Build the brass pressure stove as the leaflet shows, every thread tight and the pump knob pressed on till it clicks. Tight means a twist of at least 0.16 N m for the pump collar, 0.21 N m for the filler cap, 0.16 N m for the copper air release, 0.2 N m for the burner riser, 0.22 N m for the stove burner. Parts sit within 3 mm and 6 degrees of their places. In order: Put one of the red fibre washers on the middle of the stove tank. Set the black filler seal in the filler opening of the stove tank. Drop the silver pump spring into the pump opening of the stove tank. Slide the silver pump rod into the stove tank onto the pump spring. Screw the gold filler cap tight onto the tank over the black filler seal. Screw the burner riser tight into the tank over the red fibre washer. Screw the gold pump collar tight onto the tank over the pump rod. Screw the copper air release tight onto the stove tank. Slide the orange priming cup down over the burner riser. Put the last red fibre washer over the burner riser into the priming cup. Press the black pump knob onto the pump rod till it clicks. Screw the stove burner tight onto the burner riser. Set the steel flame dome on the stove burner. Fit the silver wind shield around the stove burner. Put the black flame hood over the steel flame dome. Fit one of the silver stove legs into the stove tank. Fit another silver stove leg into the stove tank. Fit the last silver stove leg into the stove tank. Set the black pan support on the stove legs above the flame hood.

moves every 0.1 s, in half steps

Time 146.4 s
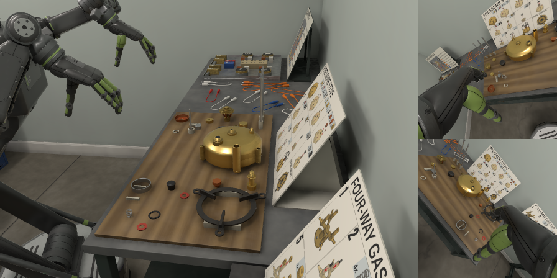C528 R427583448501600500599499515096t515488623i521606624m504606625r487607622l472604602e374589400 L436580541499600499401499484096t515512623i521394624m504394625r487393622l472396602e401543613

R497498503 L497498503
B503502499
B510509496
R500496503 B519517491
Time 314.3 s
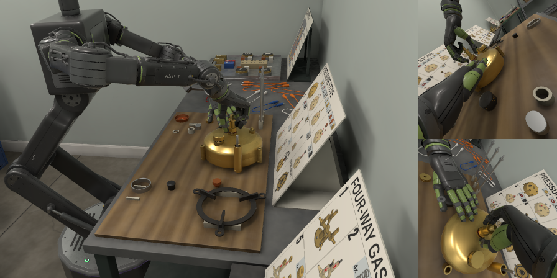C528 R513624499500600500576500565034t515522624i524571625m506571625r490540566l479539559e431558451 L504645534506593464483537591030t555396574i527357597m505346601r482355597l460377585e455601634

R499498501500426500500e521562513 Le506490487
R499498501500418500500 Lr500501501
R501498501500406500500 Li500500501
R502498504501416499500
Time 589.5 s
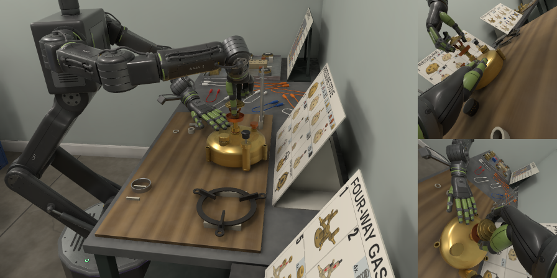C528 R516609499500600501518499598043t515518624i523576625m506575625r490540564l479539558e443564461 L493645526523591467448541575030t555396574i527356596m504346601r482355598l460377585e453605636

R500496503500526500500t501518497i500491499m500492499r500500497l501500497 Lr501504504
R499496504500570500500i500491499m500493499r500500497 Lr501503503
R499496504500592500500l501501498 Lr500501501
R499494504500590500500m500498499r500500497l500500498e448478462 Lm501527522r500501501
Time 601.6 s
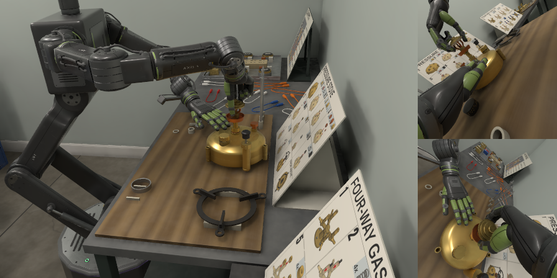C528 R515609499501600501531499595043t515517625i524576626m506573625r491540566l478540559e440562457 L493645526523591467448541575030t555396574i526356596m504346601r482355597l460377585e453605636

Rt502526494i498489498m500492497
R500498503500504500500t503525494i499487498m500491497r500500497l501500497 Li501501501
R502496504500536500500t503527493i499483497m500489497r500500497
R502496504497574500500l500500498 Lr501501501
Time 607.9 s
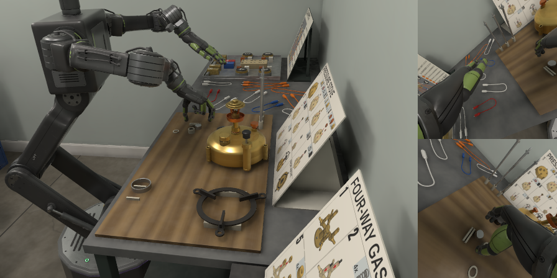C528 R484639552501600500600499496072t515503625i524591625m506590626r490540566l478539559e456568478 L486606607495600500402495519029t555396574i527356597m505347602r482355597l460377585e440572683

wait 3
R497496497
hold
hold
Rt500501500i500496501m500498500
Rt500510500i500487501m500488500
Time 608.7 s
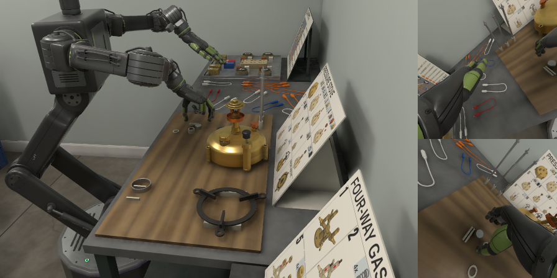C528 R484639552501600500600499496071t515503625i524590625m506590626r490540566l478539559e456568478 L486606607495600500402495519029t555396574i527356597m505347602r482355597l460377585e440572683

Ri500488500
Rt500510500i500490500m500488500
Rt500509500i500494500m500494500
Rt500500499i500498500m500499500
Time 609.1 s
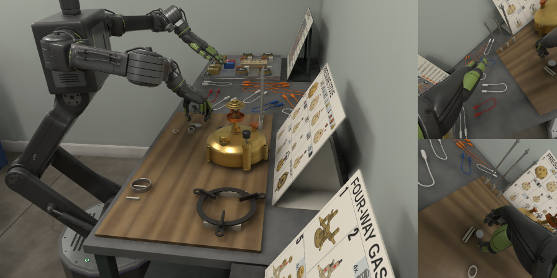C528 R484639552501600500600499496045t515516625i524576626m506575626r490540566l478539559e456568478 L486606607495600500402495519029t555396574i527356597m505347602r482355597l460377585e440572683

Rt500508499i499493499m500494499r500500499l501500499
Rt500500499i500498500m500499500r500501500l501500500
Rt500509499i500495499m500495499r500500499l500500499
Rt500500501i500502500m500502500r500500501l500500501
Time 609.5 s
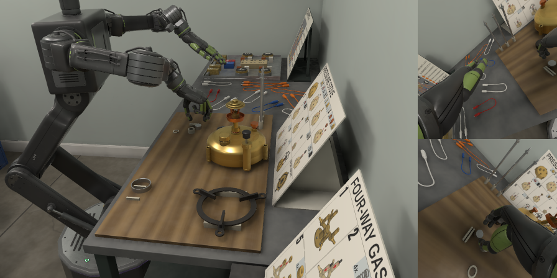C528 R484639552501600500600499496038t515519624i523572625m506573625r490540566l479539559e456568478 L486606607495600500402495519029t555396574i527356597m505347602r482355597l460377585e440572683

Rt500500501
R499508499
R497522497
R497528497
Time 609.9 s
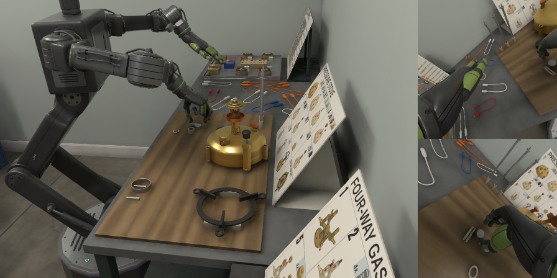C528 R483641552501600500600499497039t515520625i523573625m506574625r490540566l479539560e456569478 L486606607495600500402495519029t555396574i527356597m505347602r482355597l460377585e440572683

R499526499
R499522499
R499516499
R499508499
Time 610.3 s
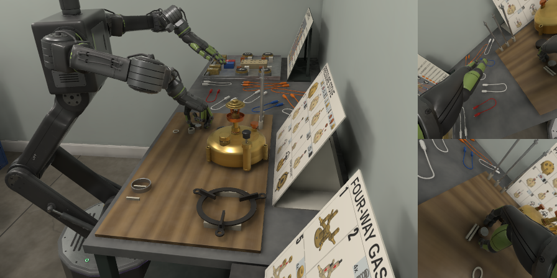C528 R484646552501600500600499496039t515520625i523573625m506574625r490540566l479539560e456573479 L486606607495600500402495519029t555396574i527356597m505347602r482355597l460377585e440572683

hold
hold
hold
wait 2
Rt500506500i500496500m500495500
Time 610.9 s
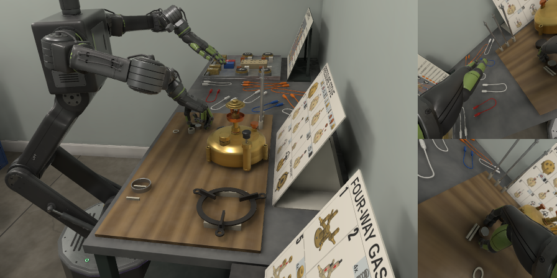C528 R483647552501600500600499496038t515520625i523573625m506574625r490540566l479539560e456573479 L486606607495600500402495519029t555396574i527356597m505347602r482355597l460377585e440572683

hold
Rt500506500i500495500m500495500
Rt500506500i500495500m500495500
Rt500505500i500495500m500495500
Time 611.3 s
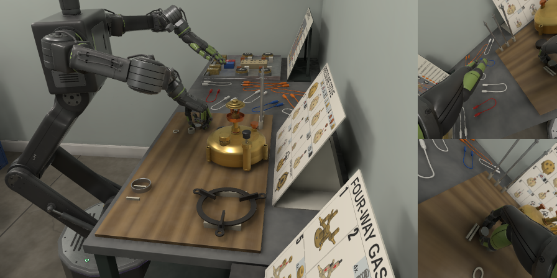C528 R483647552501600500600499496025t515527625i523566625m506567625r490540566l479539560e456573479 L486606607495600500402495519029t555396574i527356597m505347602r482355597l460377585e440572683

Rt500506500i500495500m500495500
Rt500506499i500495500m500495500
Rt500501499i501500500m500495500
Ri500501500m500495500
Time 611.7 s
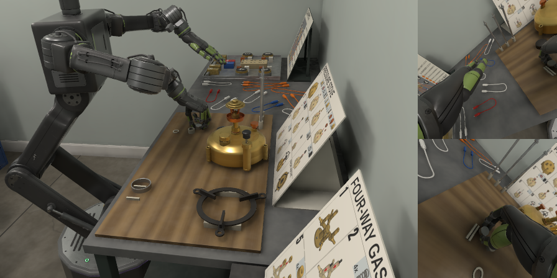C528 R484647552501600500600499496019t515529625i524565626m506562626r490540566l479539560e456573479 L486606607495600500402495519029t555396574i527356597m505347602r482355597l460377585e440572683

Rt500506498i500496499m500499499
Rt501512497i499494498m500498498r500500497l500500498
Rt501512497l501500497
Rt501512497i499494498m500496498r500500497
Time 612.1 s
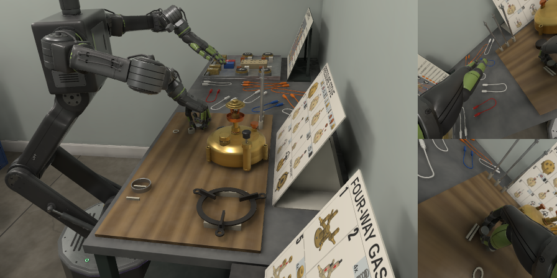C528 R484647552501600500600499496017t515531624i524564625m506561625r490540564l479539557e456573479 L486606607495600500402495519029t555396574i527356597m505347602r482355597l460377585e440572683

Rr500500497l501501497
Ri499493499r500500497
R497492500r500500497l500500498
R497478500i499492498r500500497l500500498
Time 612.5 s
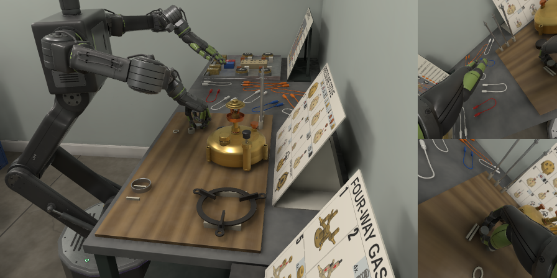C528 R483646552501600500600499497016t515532624i524564626m506561625r490540561l479540555e456573479 L486606607495600500402495519029t555396574i527356597m505347602r482355597l460377585e440572683

R499458499e501470496
R501438496t502510498r500501497l500501498
R502422491
R506408484
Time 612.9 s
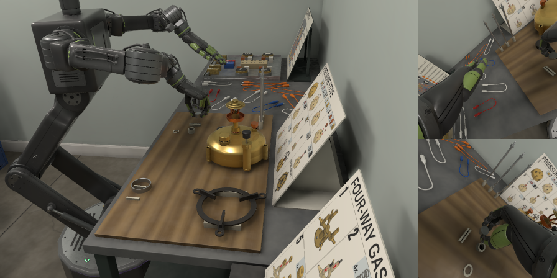C528 R484632551501600500600499496016t515531625i525564626m506561624r490541557l478541552e455566476 L486606607494600500402495519029t555396574i527356597m505347602r482355597l460377585e440572683

R513400477t502511497i498493498m500497499r500501499l500501499e481436473
R518400468
R524406458t502512497r500501499l500501499
R531414444r499501499
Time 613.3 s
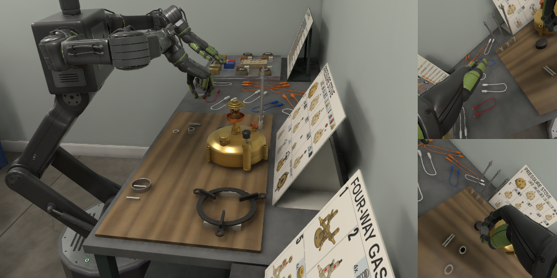C528 R489611543501600500600499497016t515531625i524564626m506561625r490542556l478542551e450553469 L486606607495600500402495519029t555396574i527356597m505347602r482355597l460377585e440572683

R536422436
R540432428500498500500i499492498r500501499
R545440422e454482459
R549450418
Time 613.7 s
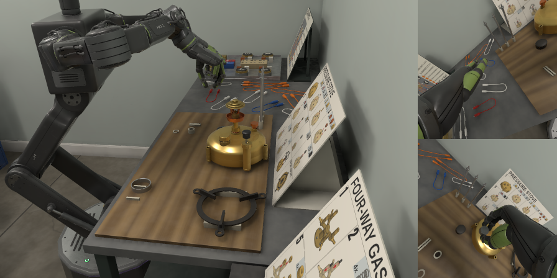C528 R498598527501600500600499497016t515532625i525564626m506561625r490543556l478542551e440549459 L486606606495600500402495519029t555396574i527356597m505347602r482355597l460377585e440572683

R549460415t503514496i498490497m500496498
R550470411t503515495m500495498
R550480411
R545492419
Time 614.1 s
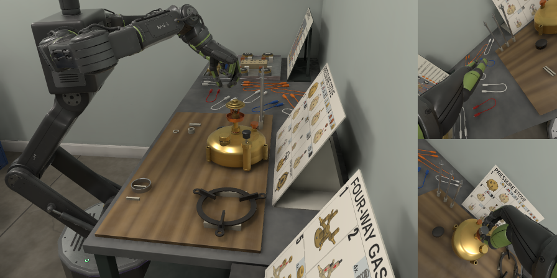C528 R510592508501600500600499497016t516532624i524564626m507561625r490543555l478542551e433550453 L486606606495600500402495519029t555396574i527356597m505347602r482355597l460377585e440572683

R537502434499500499500t502514496
R524514458e496504496
R511520478
R504518493
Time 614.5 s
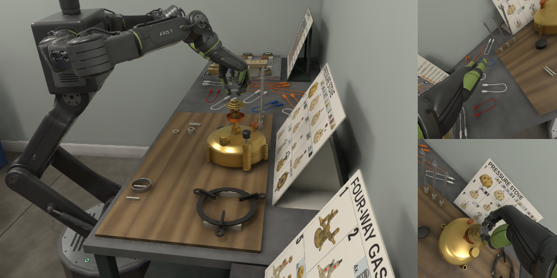C528 R515596500501600500600499498016t516532624i524564626m507561624r490543555l478542551e431551452 L486606606495600500402495519029t555396574i527356597m505347602r482355597l460377585e440572683

R499514499
hold
hold
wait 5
R497498503
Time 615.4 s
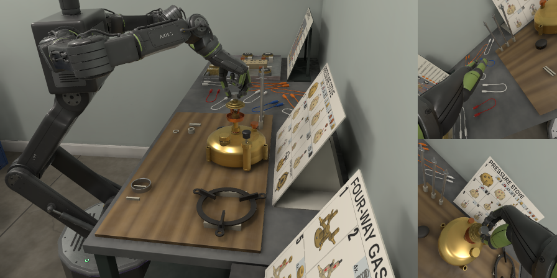C528 R515597500501600500600499497016t516532624i524564626m507561624r490543555l478542551e431552451 L486606606495600500402495519029t555396574i527356597m505347602r482355597l460377585e440572683

hold
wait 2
R499498501
R497502503
R499504504
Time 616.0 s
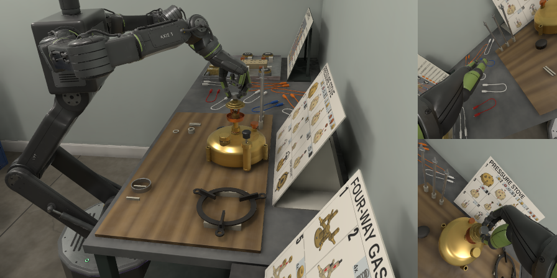C528 R515598500501600500600499497016t516532624i524564626m507561624r490543555l478542551e431552451 L486606606495600500402495519029t555396574i527356597m505347602r482355597l460377585e440572683

R497506503i498489496m499496499
R499506501
R497506500
R497506500
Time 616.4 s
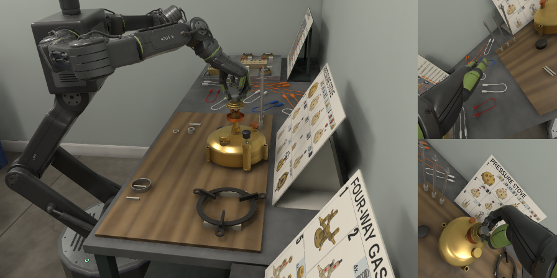C528 R515600500501600500600499497015t515532624i524564625m506560625r490543555l478542551e431553451 L486606606495600500402495519029t555396574i527356597m505347602r482355597l460377585e440572683

R497506500
R499506501
hold
R497498503
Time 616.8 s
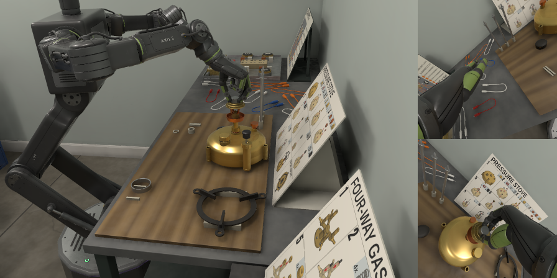C528 R515601500501600500600499497015t515532624i524564625m506560625r490543555l478542551e431553451 L486606606495600500402495519029t555396574i527356597m505347602r482355597l460377585e440572683

hold
hold
Rt501509498i499493498m500498499
Rt500501500i500499500m500499500
Rt500498500i500502500m500502500
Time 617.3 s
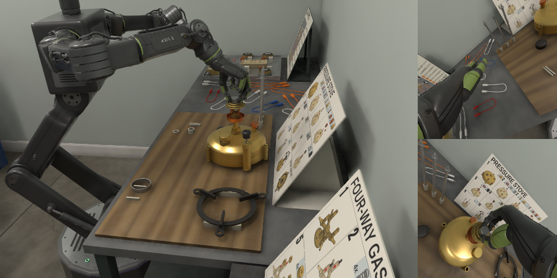C528 R515601500501600500600499497017t515531625i525565626m505561625r490543555l478542551e431553451 L486606606495600500402495519029t555396574i527356597m505347602r482355597l460377585e440572683

Rt501496500i500504500m500504500
Rt501492500i500507500m500509500r500499502l500499501
Rt500491500i499508500m500512500l500500503
Rt500494500i499504500m501508500r500498506l500499504
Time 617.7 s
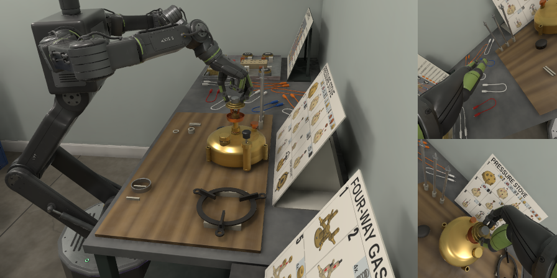C528 R515601500501600500600499497035t515522625i524573626m506572625r490542558l478542553e431553451 L486606606495600500402495519029t555396574i527356597m505347602r482355597l460377585e440572683

Rm501503500r500499504l501498506
Ri500499500r500498504
Rr500500505l500500502
Rl500500502
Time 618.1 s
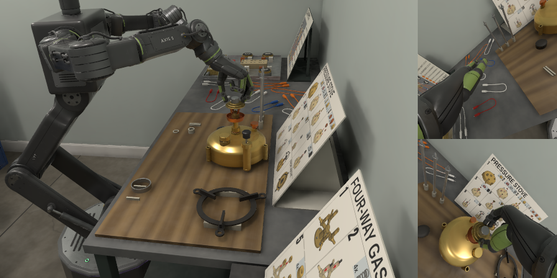C528 R515601500501600500600499497037t515521625i524572626m506573625r490540564l478540558e431553451 L486606606495600500402495519029t555396574i527356597m505347602r482355597l460377585e440572683

Rr500500502
R497492500r500500501l501499502
R499476499
R490460494
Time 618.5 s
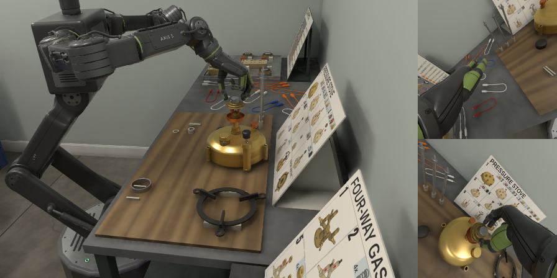C528 R515598500501600500600499497037t515521625i524572626m506573625r490540566l479539560e431553451 L486606606494600500402495519029t555396574i527356597m505347602r482355597l460377585e440572683

R466454484
R440460468
R418472457
R406484449
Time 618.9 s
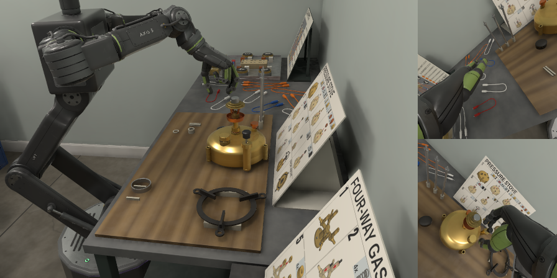C528 R501591493502600500600498497037t515521625i524572626m506573625r490540566l479539560e421553445 L486606606495600500402495519029t555396574i527356597m505347602r482355597l460377585e440572683

R402496445
R401506446
R402514448
R404522449
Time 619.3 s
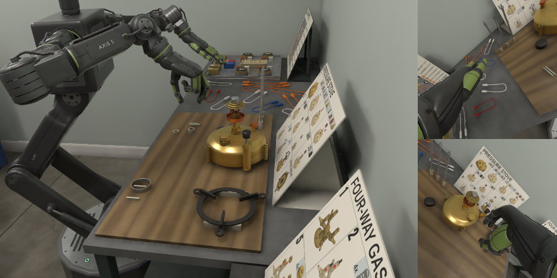C528 R483592482502600500600498497037t515521625i524572626m506573625r490540566l479539560e398559438 L486606606495600500402495519029t555396574i527356597m505347602r482355597l460377585e440572683

R407530452
R409538451e387548507
R414544453
R417554455
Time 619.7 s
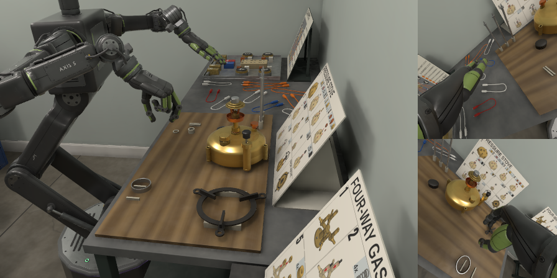C528 R462602470502600500600498497037t515521625i524572626m506573625r490540566l479539560e373569438 L486606606494600500402495519029t555396574i527356597m505347602r482355597l460377585e440572683

R422566458
R431576463e406528539
R443586471e420524539
R455590476e438514533
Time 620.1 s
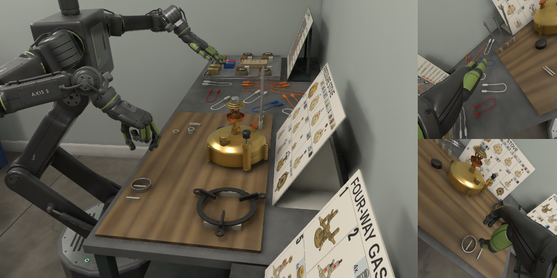C528 R448620462501600500600499497037t515521625i524572626m506573625r490540566l479539560e352576446 L486606606495600500402495519029t555396574i527356597m505347602r482355597l460377585e440572683

R471590482e462508522
R482580490e481506512
R493560496e496506504
R497542500e501506501
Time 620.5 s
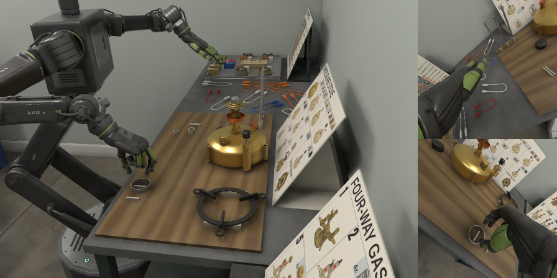C528 R444636459501600500600499497037t515521625i524572626m506573625r490540566l479539560e346577449 L486606606495600500402495519029t555396574i527356597m505347602r482355597l460377585e440572683

R500526503
R499516501
hold
hold
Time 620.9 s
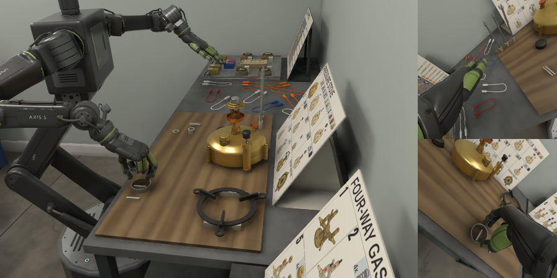C528 R444639459501600500600499497037t515521625i524572626m506573625r490540566l479539560e347578449 L486606606495600500402495519029t555396574i527356597m505347602r482355597l460377585e440572683

hold
hold
R501498501
hold
R501498501
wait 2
Rt500497500i500503500m500503500
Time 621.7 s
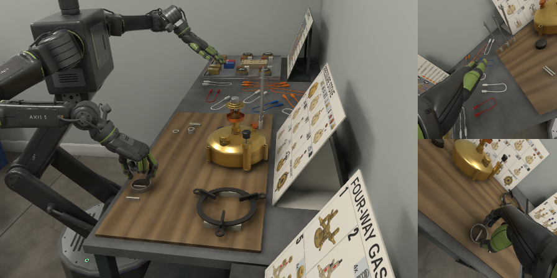C528 R445639459501600500600499497037t515521625i524572626m506573625r490540566l479539560e347578449 L486606606495600500402495519029t555396574i527356597m505347602r482355597l460377585e440572683

Rt500485500i500515500m500515500
Rt500483500i500517500m500517500
hold
hold
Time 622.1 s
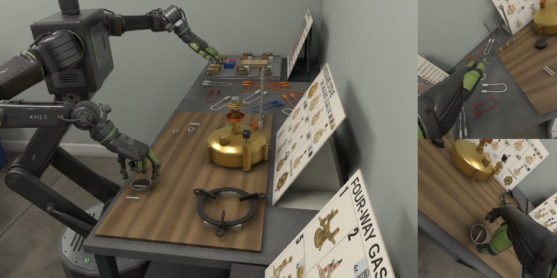C528 R445639459501600500600499497069t515505625i524589626m507589625r490540566l479539560e347578449 L486606606495600500402495519029t555396574i527356597m505347602r482355597l460377585e440572683

hold
R500500503
R500510503
R502520504
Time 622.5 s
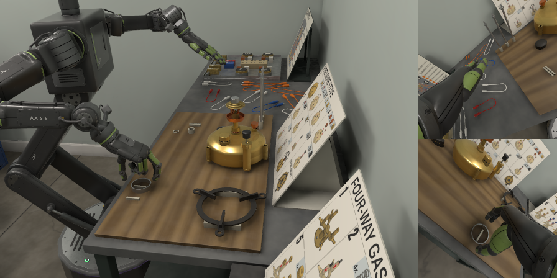C528 R445640460501600500600499497072t515503625i524590626m507590625r490540566l479539560e347578449 L486606606495600500402495519029t555396574i527356597m505347602r482355597l460377585e440572683

R502526504
R500526503
R501520501
R501514501
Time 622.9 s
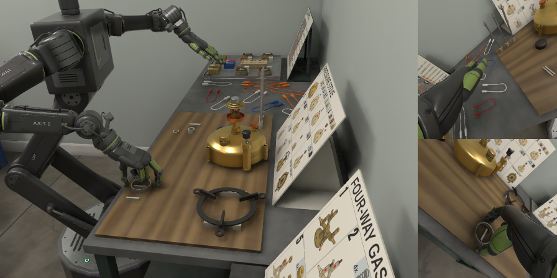C528 R445646460501600500600499497072t515503625i524590626m507590625r490540566l479539560e349578448 L486606606495600500402495519029t555396574i527356597m505347602r482355597l460377585e440572683

R499508501
R499502501e497508503
hold
hold
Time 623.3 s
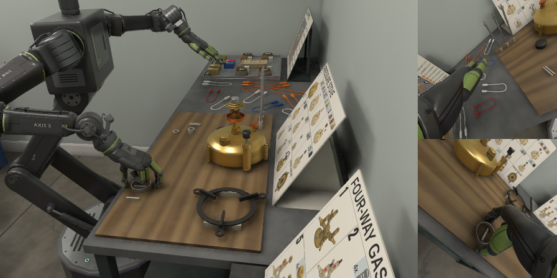C528 R445647460501600500600499497072t515503625i524590626m507590625r490540566l479539560e349579448 L486606606495600500402495519029t555396574i527356597m505347602r482355597l460377585e440572683

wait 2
Rt500504500i500496500m500495500
hold
Rt500504500i500496500m500495500
Rt500504500i500496500m500495500
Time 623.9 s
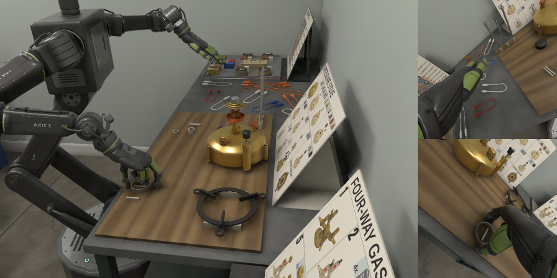C528 R445647460501600500600499497065t515506625i524586626m506586625r490540566l479539560e349579448 L486606606495600500402495519029t555396574i527356597m505347602r482355597l460377585e440572683

Ri500496500m500495500
Rt500503500i500496500m500495500
Rt500504500i500495500m500495500
Ri500495500m500495500
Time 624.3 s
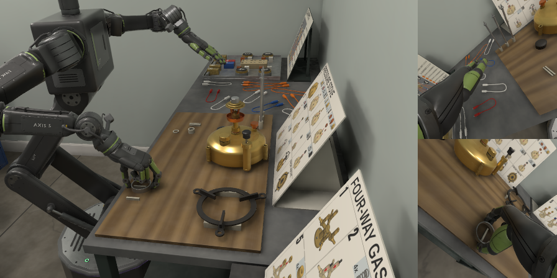C528 R445647460501600500600499497056t515510625i524581626m506580625r490540566l479539560e349579448 L486606606495600500402495519029t555396574i527356597m505347602r482355597l460377585e440572683

Rt500504500i500495500m500499500
Rt500499500i500498500m500501500
Rt500505500m500498500l500500499
R499492501t500511499i499496499m500494499r500500497l500500497
R499478501t501516498i499493499m500492498
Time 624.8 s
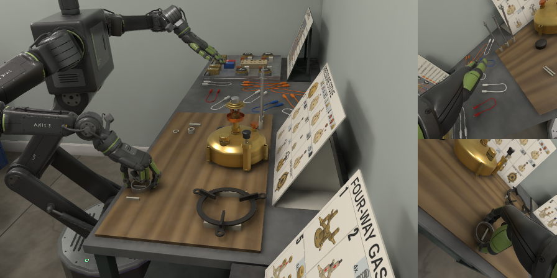C528 R445646460501600500600499497053t515511625i524578626m506578625r490540565l479539559e348579448 L486606606495600500402495519029t555396574i527356597m505347602r482355597l460377585e440572683

R500458503r500500497l501500497
R504438504t501515498i499491499m500492498r500500497l501501498e497490500
R509422508l501501498e501494499
R519408514r500500497l500500498e516494491
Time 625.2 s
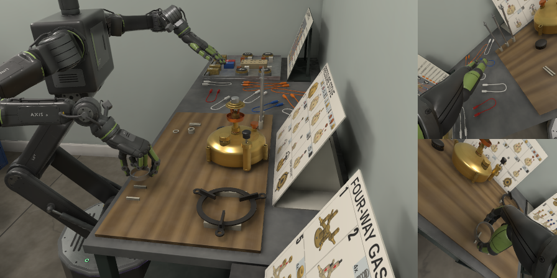C528 R446634461501600500600499497051t515512624i524577625m507578625r491540561l479540555e348577449 L486606606495600500402495519029t555396574i527356597m505347602r482355597l460377585e440572683

R531402519e534490480
R542404524r500500497l500500498e554486470
R553410531e574482465
R560418538e589478464
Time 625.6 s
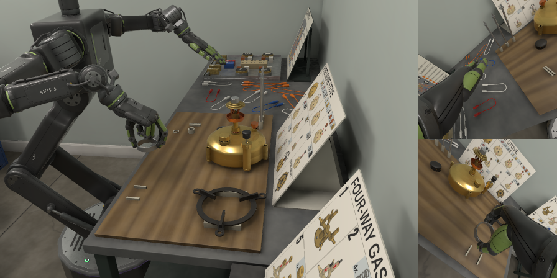C528 R453617465501600500600499497051t515511624i524577625m507578625r491540559l479540553e358575443 L486606606495600500402495519029t555396574i527356597m505347602r482355597l460377585e440572683

R566424540r499501499l500501498
R573432544
R578444548
R584452550i500492499r500501499l500501499
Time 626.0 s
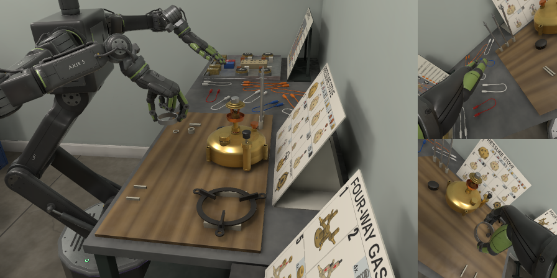C528 R470600475501600500600499497051t515511624i524577625m507578625r490541557l479541551e381566437 L486606606495600500402495519029t555396574i527356597m505347602r482355597l460377585e440572683

R588456552
R588464554
R588470554r500502499
R589474553
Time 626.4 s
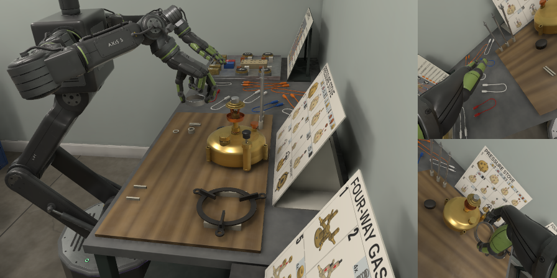C528 R489593486500600500600500497051t515511624i524577625m507578625r490542556l478542551e406556440 L486606606495600500402495519029t555396574i527356597m505347602r482355597l460377585e440572683

R589480553e597458538
R589488553e592462544
R585498549
R572516543
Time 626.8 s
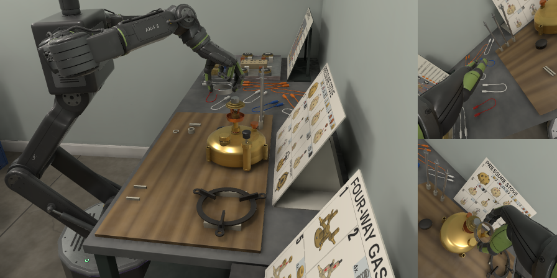C528 R509591497500600500600500497051t515511624i524577625m507578625r490543556l478542550e426549449 L486606606495600500402495519029t555396574i527356597m505347602r482355597l460377585e440572683

R548528530
R521534513
R501532501
R496526499
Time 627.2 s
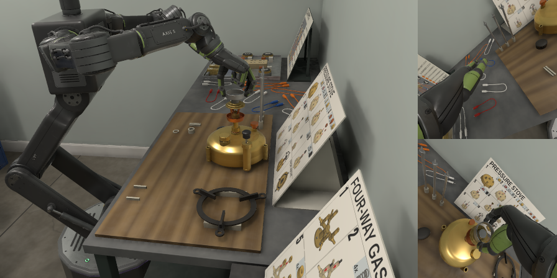C528 R516598501501600500600499497051t515511624i524577625m507578625r490543556l478542550e432550452 L486606606495600500402495519029t555396574i527356597m505347602r482355597l460377585e440572683

R497516500
hold
hold
hold
